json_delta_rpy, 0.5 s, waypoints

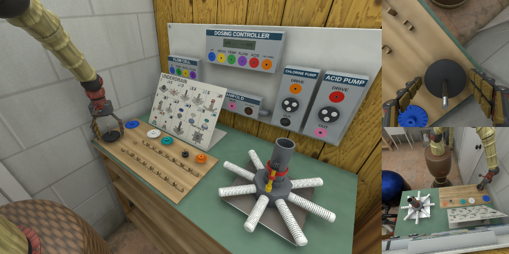R 582 371 40, 1 0 -100, -61 79 0, 100. Base. Camera 112 -348 571, 73 39 -56, 45 -89 -3

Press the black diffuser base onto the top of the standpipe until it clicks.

{"arm": {"position": {"x": -0.3, "y": -0.7, "z": -7.7}, "rotation": {"roll": 0.2, "pitch": -0.2, "yaw": 0.1}}}
